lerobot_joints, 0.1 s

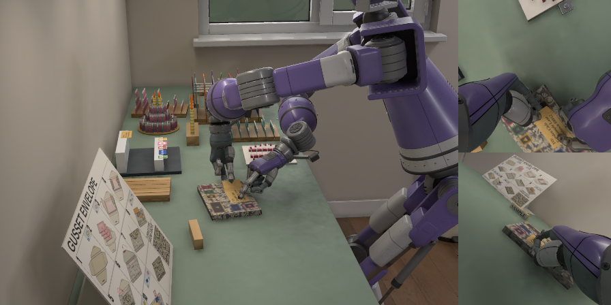R joints 82 13 -109 105 -12 -57 85, 385 165 2, 26 25 -93, 68 64 36, 0, tips 33 78 94, 29 109 121, 5 40 64, -10 38 59. L joints 107 21 -107 80 81 -84 -1, 463 142 39, -35 73 -59, -29 52 81, 0, tips 14 -40 124, 23 -52 125, 6 -52 125, -10 -43 56. Torso joints 414. Base. Camera 132 1612 730, 21 -90 -37, -98 -22 -1
{"right_j1.pos": 82.1, "right_j2.pos": 13.1, "right_j3.pos": -108.6, "right_j4.pos": 105.2, "right_j5.pos": -11.6, "right_j6.pos": -57.1, "right_j7.pos": 85.3, "right_grip.pos": 0, "right_thumb_x.pos": 33.1, "right_thumb_y.pos": 78.2, "right_thumb_z.pos": 94.4, "right_index_x.pos": 29.0, "right_index_y.pos": 109.4, "right_index_z.pos": 121.4, "right_middle_x.pos": 5.2, "right_middle_y.pos": 39.7, "right_middle_z.pos": 64.3, "right_ring_x.pos": -9.7, "right_ring_y.pos": 38.0, "right_ring_z.pos": 59.0, "left_j1.pos": 106.7, "left_j2.pos": 21.4, "left_j3.pos": -107.2, "left_j4.pos": 79.7, "left_j5.pos": 81.3, "left_j6.pos": -84.2, "left_j7.pos": -1.1, "left_grip.pos": 0, "left_thumb_x.pos": 14.4, "left_thumb_y.pos": -40.5, "left_thumb_z.pos": 123.9, "left_index_x.pos": 23.1, "left_index_y.pos": -51.7, "left_index_z.pos": 125.1, "left_middle_x.pos": 5.7, "left_middle_y.pos": -51.6, "left_middle_z.pos": 125.0, "left_ring_x.pos": -9.9, "left_ring_y.pos": -43.0, "left_ring_z.pos": 55.7, "t1.pos": 414.1, "forward.pos": 0.0, "left.pos": 0.0, "turn_left.pos": 0.0}

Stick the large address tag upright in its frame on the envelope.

{"right_j1.pos": 82.3, "right_j2.pos": 12.5, "right_j3.pos": -108.7, "right_j4.pos": 104.3, "right_j5.pos": -9.9, "right_j6.pos": -57.3, "right_j7.pos": 84.7, "right_grip.pos": 0, "right_thumb_x.pos": 33.0, "right_thumb_y.pos": 78.4, "right_thumb_z.pos": 95.0, "right_index_x.pos": 27.8, "right_index_y.pos": 108.2, "right_index_z.pos": 122.1, "right_middle_x.pos": 5.2, "right_middle_y.pos": 39.7, "right_middle_z.pos": 64.2, "right_ring_x.pos": -9.7, "right_ring_y.pos": 38.0, "right_ring_z.pos": 59.1, "left_j1.pos": 107.0, "left_j2.pos": 21.9, "left_j3.pos": -107.1, "left_j4.pos": 80.5, "left_j5.pos": 81.4, "left_j6.pos": -84.5, "left_j7.pos": -1.0, "left_grip.pos": 0, "left_thumb_x.pos": 14.4, "left_thumb_y.pos": -39.4, "left_thumb_z.pos": 123.9, "left_index_x.pos": 22.8, "left_index_y.pos": -52.6, "left_index_z.pos": 124.9, "left_middle_x.pos": 5.7, "left_middle_y.pos": -52.6, "left_middle_z.pos": 125.0, "left_ring_x.pos": -9.9, "left_ring_y.pos": -43.1, "left_ring_z.pos": 55.7, "t1.pos": 413.9, "forward.pos": 0.0, "left.pos": 0.0, "turn_left.pos": 0.0}
